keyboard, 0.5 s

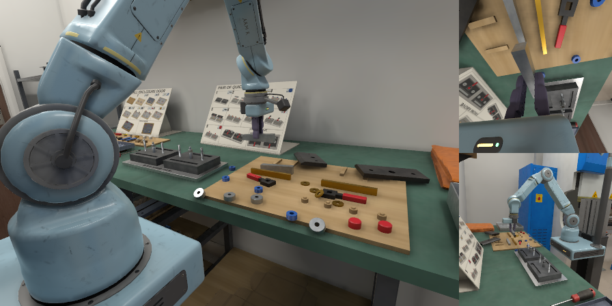R 72 143 681, 0 100 0, -56 0 -83, 14. Base. Camera 267, -2 28 96, 100 6 0

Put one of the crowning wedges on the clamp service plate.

> a105 w62 x6
